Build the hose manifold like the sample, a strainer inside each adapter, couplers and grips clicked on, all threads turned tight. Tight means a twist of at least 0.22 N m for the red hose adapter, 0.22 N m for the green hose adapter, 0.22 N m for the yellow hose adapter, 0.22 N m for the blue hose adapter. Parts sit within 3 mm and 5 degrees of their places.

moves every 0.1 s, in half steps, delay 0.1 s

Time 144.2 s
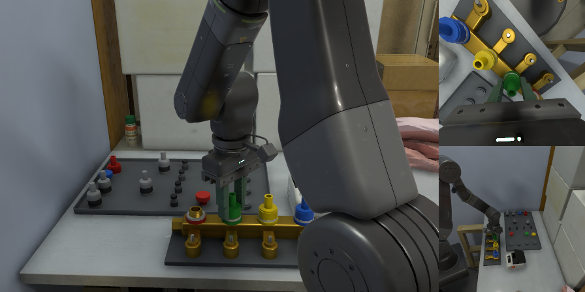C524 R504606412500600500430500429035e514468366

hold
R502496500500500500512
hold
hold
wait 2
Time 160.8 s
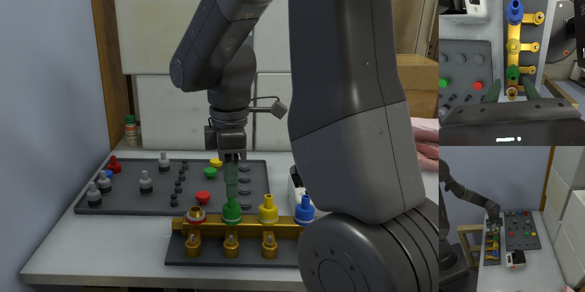C524 R503592413501600500510500400047e520464356

R485468517500466498500
R479474520500466498500
R477478522502466498500
R476482524502466498500
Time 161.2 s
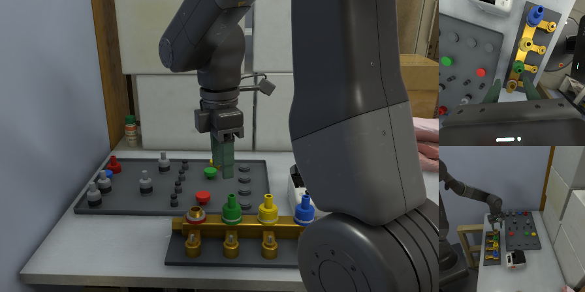C524 R499585417503600501535500406047e521463354

R474484527502468498500
R474486529502468498500
R474490527502466498500
R472492527502466498500
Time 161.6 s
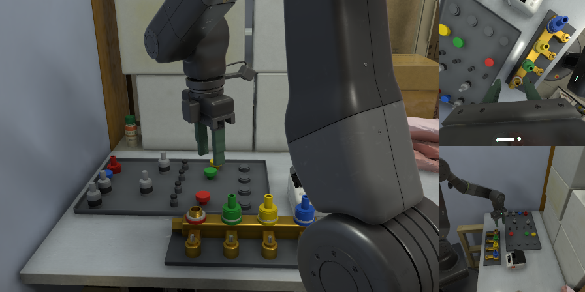C524 R494582423504600503557500418047e518464356

R472494527502468498500
R472496527502468500500
R473496529502468500500
R473496529502466498500
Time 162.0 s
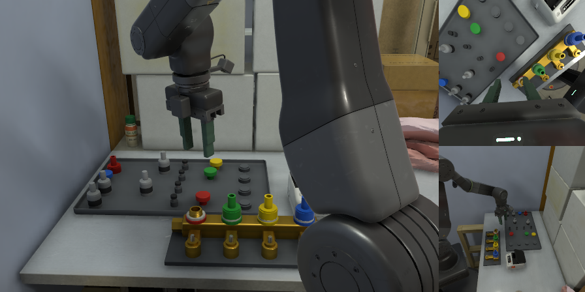C524 R487581430504600505576500435047e515466359

R472498527502466500500
R472500527502468500500
R473500529504468499500
R473500529504466499500
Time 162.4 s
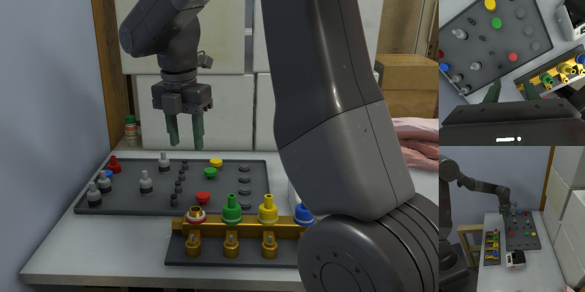C524 R481581436504600508590500456047e511468363

R472502527502466500500
R472502527502468500500
R472502527502468500500
R472502527504466501500
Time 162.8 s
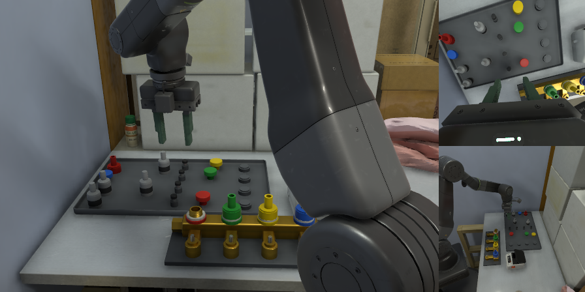C524 R474582443503599510598499481047e507471368

R472502527504466501500
R472502527502468500500
R472504527502468500500
R472504527502466502500
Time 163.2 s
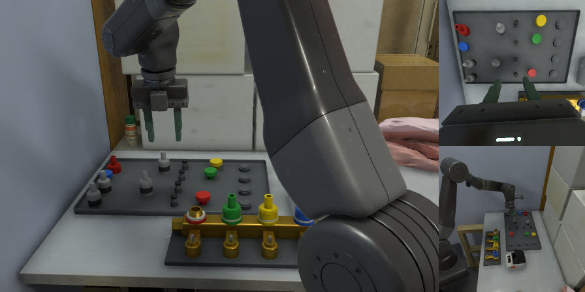C524 R468583449500599512600499506047e503474372

R472504527504466501500
R472504527504468501500
R472504527502468502500
R472506527502466502500
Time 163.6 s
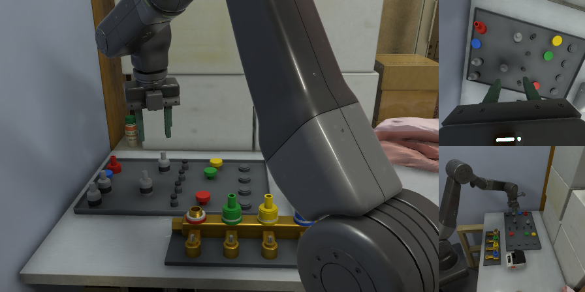C524 R461584455496599514595500531047e500477376

R472506527502466502500
R472504525502468502500
R472504525502468502500
R472506527502468502500
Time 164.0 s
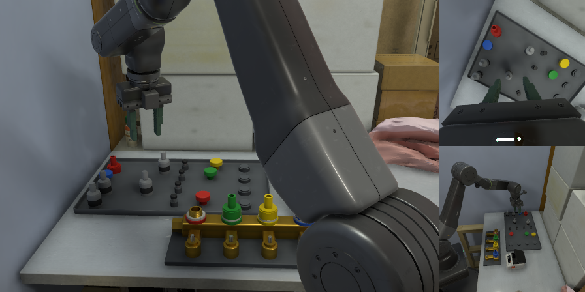C524 R455585461491599514584500554047e497482381

R472506527503468504500
R472506525503466504500
R474508525502466502500
R472508525502468502500
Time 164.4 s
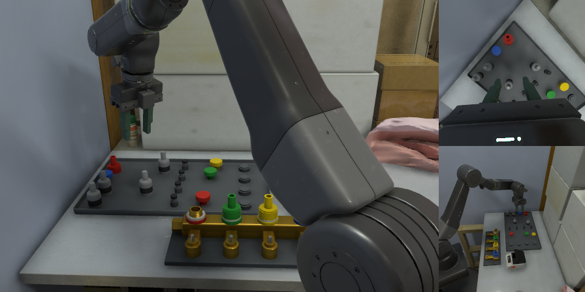C524 R449587467487598513570500572047e494486385

R472508525503468504500
R474506525501466504500
R474508525500466502500
R472510525502468502500
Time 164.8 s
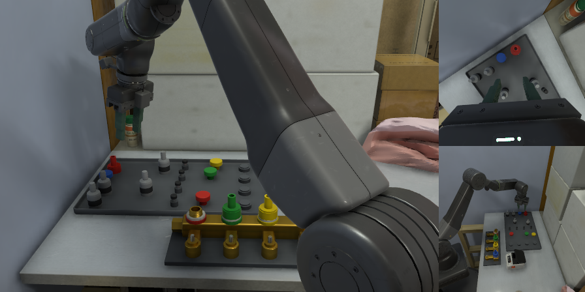C524 R442589473482598509546500589047e490493391

R472510523503468504500
R473510523501466504500
R475512522501466504500
R476514524501468504500
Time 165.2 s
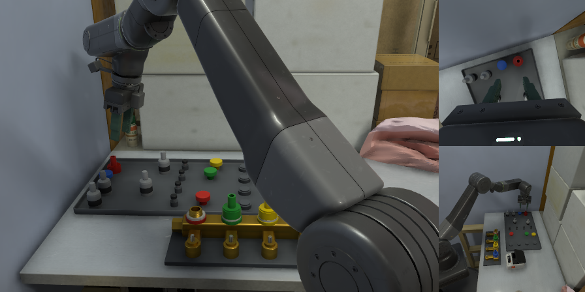C524 R435592479478597505522500597047e487501397

R475516522500468502500
R475518522500468502500
R477522520501466504500
R481524518501468504500
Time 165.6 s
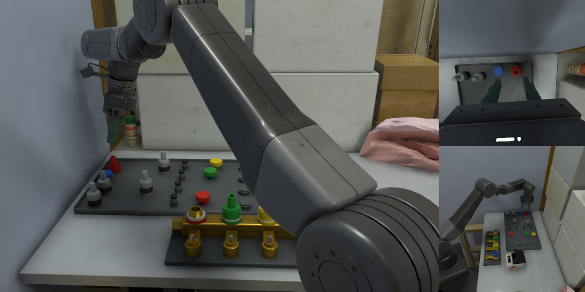C524 R429596484476597499497500600047e483511403

R488530510500472502500
R493534505500478502500
R498522502500488502500
hold
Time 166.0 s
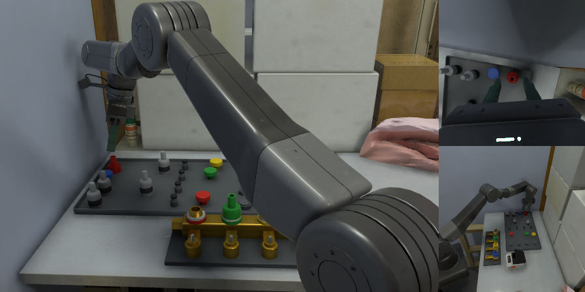C524 R427602486475597495479500598047e481522408

hold
R502498498
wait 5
R504498497
hold
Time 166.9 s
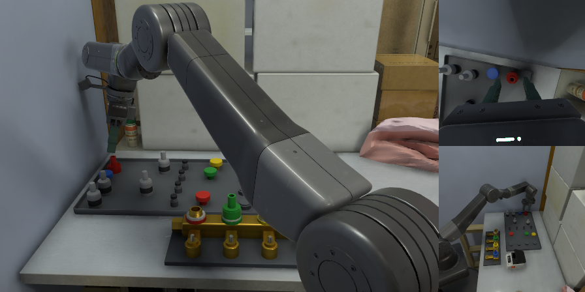C524 R427603487475597495478500597047e481523408

hold
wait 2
R500522500
R498546498
R500562498
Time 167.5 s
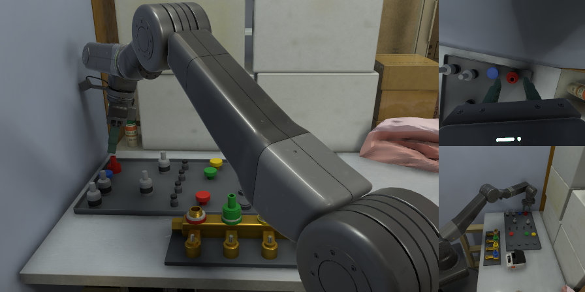C524 R427604487475597495478500597047e480523409

R502558500
R502546500
R502530498
R502514498
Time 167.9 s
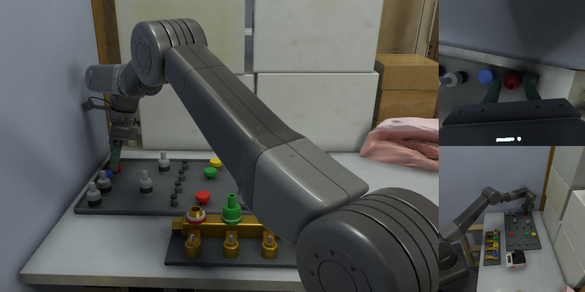C524 R427618487475597494478500597047e479529411

hold
hold
R502498498500500500460
R502498498500500500460
R502498498500500500460
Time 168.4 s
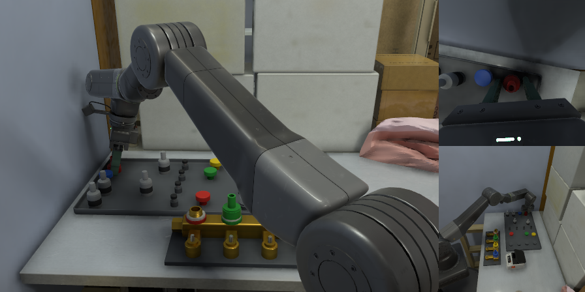C524 R427620487475597495478500597047e479530411

R502498498500500500460
hold
hold
R502492500
R502468500
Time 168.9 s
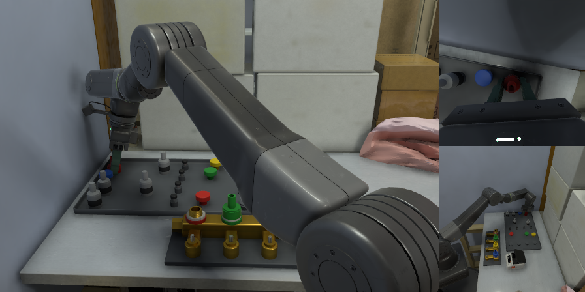C524 R426620486475597495478500597035e479530411

R502440500500498500500
R505414495500492500500
R510400488500486500500
R520402474500476500500
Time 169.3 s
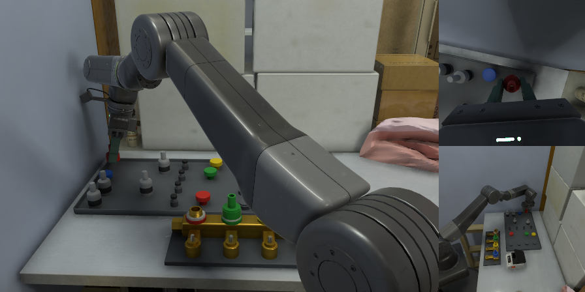C524 R427608486475597494475500597035e480525409

R532416460498468500500
R545442444498464500500
R557468429500464500500
R562486422500464500500
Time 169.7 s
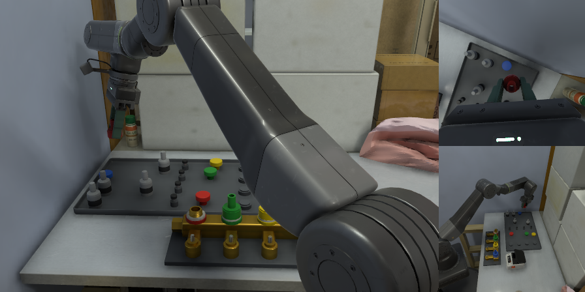C524 R433591478477597488454500589035e485510403

R565494420498464500500
R565498420498464500500
R566496422500464500500
R564496422500466498500
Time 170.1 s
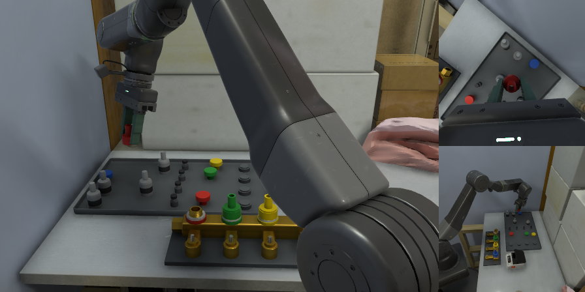C524 R447589461480596482432500573035e493493394

R565498420500466498500
R565500420500464500500
R566500422500464500500
R564502422500464498500
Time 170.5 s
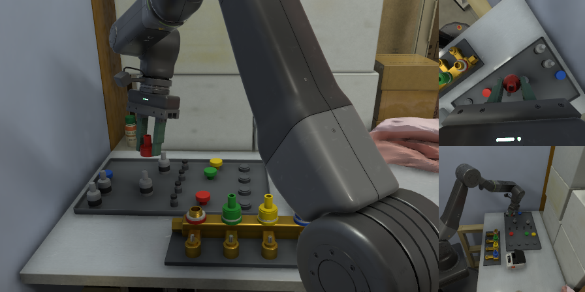C524 R461589443486597478415499552035e500482384

R564504422498464498500
R564508422498464500500
R564514424500466500500
R560524427500466500500
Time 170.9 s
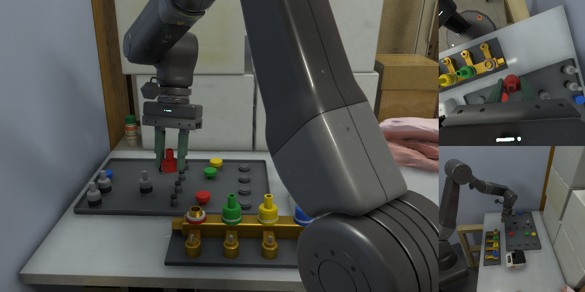C524 R475591427493597475404500527035e506474375

R554536434500466500500
R537542457500474498500
R519540479500484498500
R507526491
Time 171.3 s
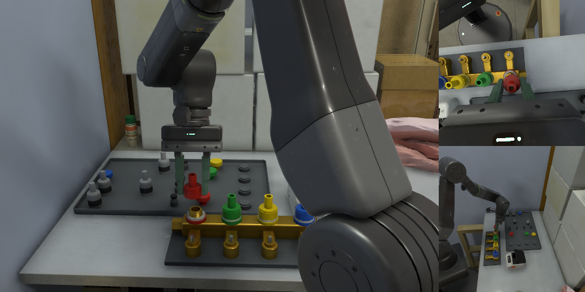C524 R486598413499597474400500504035e508472371

R502508498
hold
hold
R502504500
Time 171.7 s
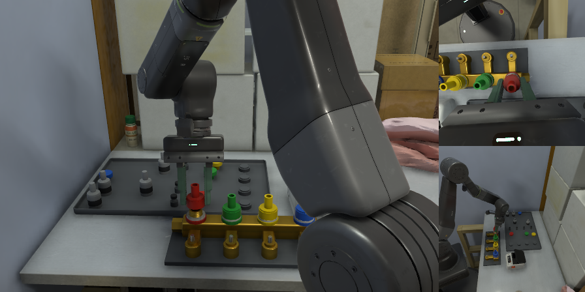C524 R487601412500597474400500501035e507473372

R502510500
R500512500
R500512500
R502510498
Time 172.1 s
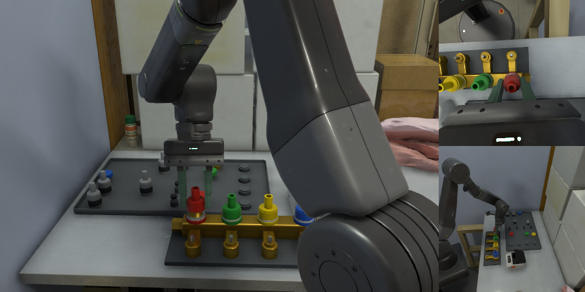C524 R487604413500597474400500501035e506474374

R502508498
hold
R502502500
hold
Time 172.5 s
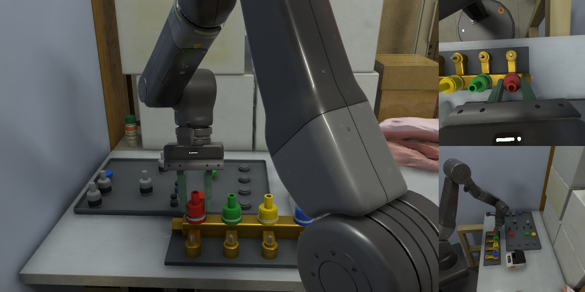C524 R487606412500597474400500501035e505475375

hold
R502500500500498500512
hold
R502500500500500500500
hold
